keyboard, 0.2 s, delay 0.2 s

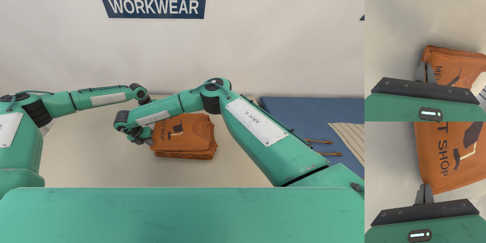R -169 595 301, 32 95 0, 95 -32 1, 3. L -158 593 487, 31 95 0, 95 -31 1, 4. Base. Head 0 53. Camera 683, 0 80 60, 100 0 0

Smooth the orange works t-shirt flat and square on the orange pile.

R> z3 L> x4
